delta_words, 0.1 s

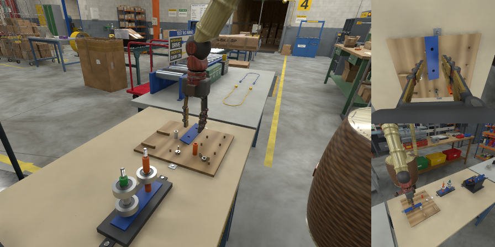R 41 349 684, -1 100 1, 90 1 -44, 51. Base. Camera 396, 1 45 89, 100 -3 0

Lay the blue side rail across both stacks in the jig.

R left 1 down 9 B500500500
